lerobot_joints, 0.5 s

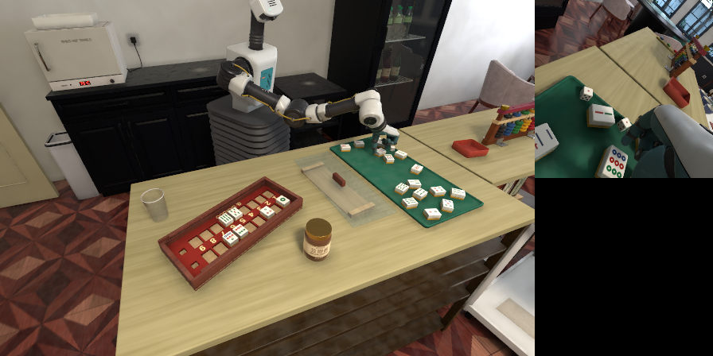R joints 70 -18 55 23 -88 -48, 685 53 37, 4 8 -100, 40 91 9, 30, tips 15 16 124, 15 78 126, 6 43 74, -10 41 66, -22 39 60. Torso joints 203. Base. Camera 951 -983 611, -53 61 -60, 77 64 -3
{"j1.pos": 69.6, "j2.pos": -18.3, "j3.pos": 55.0, "j4.pos": 22.9, "j5.pos": -88.0, "j6.pos": -47.6, "grip.pos": 31, "thumb_x.pos": 15.2, "thumb_y.pos": 15.6, "thumb_z.pos": 124.4, "index_x.pos": 15.0, "index_y.pos": 77.5, "index_z.pos": 125.6, "middle_x.pos": 6.4, "middle_y.pos": 43.3, "middle_z.pos": 73.7, "ring_x.pos": -9.9, "ring_y.pos": 40.6, "ring_z.pos": 66.1, "little_x.pos": -21.7, "little_y.pos": 39.0, "little_z.pos": 59.5, "t1.pos": 203.1, "forward.pos": 0.0, "left.pos": 0.0, "turn_left.pos": 0.0}

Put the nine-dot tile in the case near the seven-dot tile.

{"j1.pos": 69.1, "j2.pos": -18.2, "j3.pos": 54.1, "j4.pos": 22.9, "j5.pos": -86.7, "j6.pos": -48.3, "grip.pos": 25, "thumb_x.pos": 15.3, "thumb_y.pos": 21.3, "thumb_z.pos": 124.4, "index_x.pos": 15.0, "index_y.pos": 71.7, "index_z.pos": 125.6, "middle_x.pos": 6.4, "middle_y.pos": 43.0, "middle_z.pos": 73.6, "ring_x.pos": -10.0, "ring_y.pos": 40.8, "ring_z.pos": 65.3, "little_x.pos": -21.2, "little_y.pos": 39.5, "little_z.pos": 59.1, "t1.pos": 203.1, "forward.pos": 0.1, "left.pos": 0.1, "turn_left.pos": 0.0}
